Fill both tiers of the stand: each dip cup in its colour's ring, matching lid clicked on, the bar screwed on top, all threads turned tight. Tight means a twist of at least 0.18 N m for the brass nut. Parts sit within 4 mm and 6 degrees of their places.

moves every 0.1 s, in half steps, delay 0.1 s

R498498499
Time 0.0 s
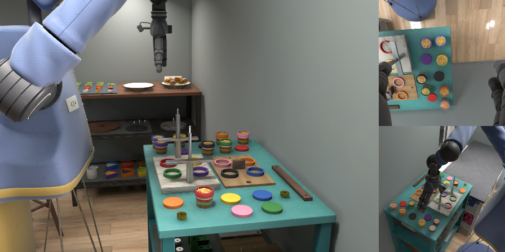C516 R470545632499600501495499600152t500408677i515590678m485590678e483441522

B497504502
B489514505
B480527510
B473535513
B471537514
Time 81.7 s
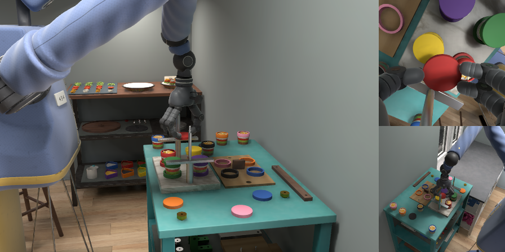C516 R490601571499600500423499436048t500463662i515534661m485534661e496467472

R452502486e499502485
R477500494e499504489
Re501504492
hold
R497498503
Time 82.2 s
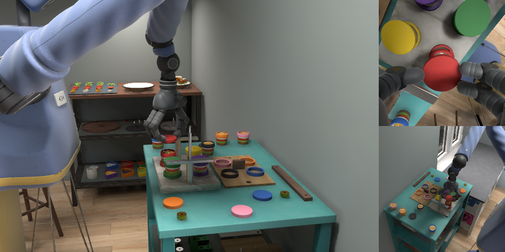C516 R482601568498600500424499435048t500463662i515534661m485534661e495467471

R497502503
R497516503499498502500
R497532503499498504500
R499542502497500503500
R499540502
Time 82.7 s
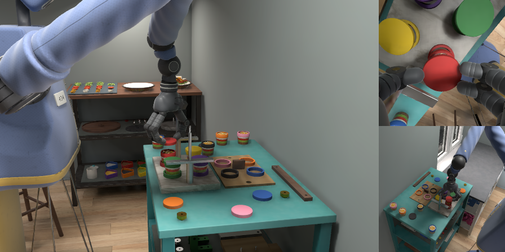C516 R481606568496600499424497435048t500463662i515534661m485534661e499471473

R497530503500500500500e515520507
R495522502
R496510501
hold
hold
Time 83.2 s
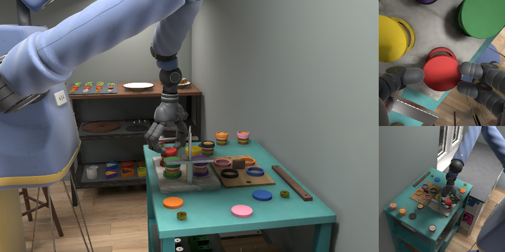C516 R481613568496600499424496435048t500463662i515534661m485534661e501474475

R499498502t500510498i500491497m500491497
R499494502t500503499i500497499m500497499
R497490501t500499501i500501501m500501501
R497486501t500498503i500502504m500502504
R498478499501500498500t500496506i500504506m500504506
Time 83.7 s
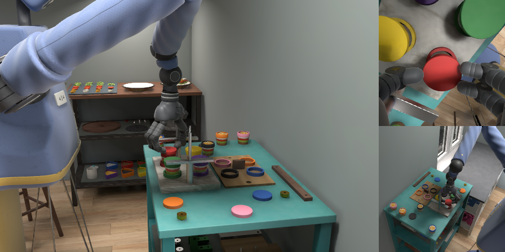C516 R481611568496600499424496435051t500461664i515535662m485535662e500474475

R496474499501500496500t500500502i500496498m500496498
R496480501501500496500t500503494i500489495m500489495
R497490503501500496500t500504493m500490495
R499496504501500496500t500503495i500496498m500496498
Rt500508495i500501499m500501499
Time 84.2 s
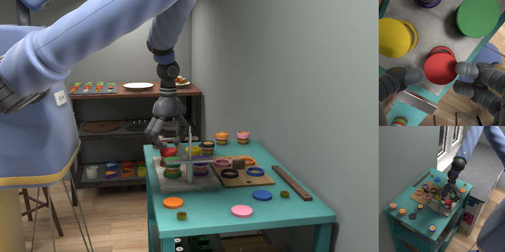C516 R481608568499600500424500435041t500463661i515527660m485527660e498471473

R499500502501500498500t500501498i500497500m500497500
R499502502t500507499
R497504501t500502500i500494499m500494499
R497504503t500508498i500492498m500492498
R497504503t500502500i500500501m500500501
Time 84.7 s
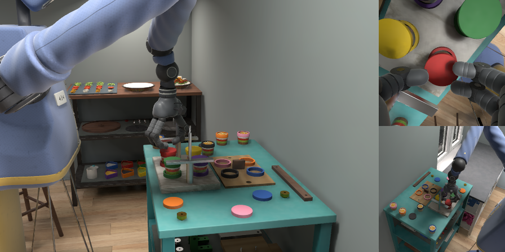C516 R481609568500600501424500435028t500471658i515522659m485522659e499472473

R497504501t500505499i500498499m500498499
R497506501t500502501i500504501m500504501
R497508501
R497512501t500500501
R497514501e506510502
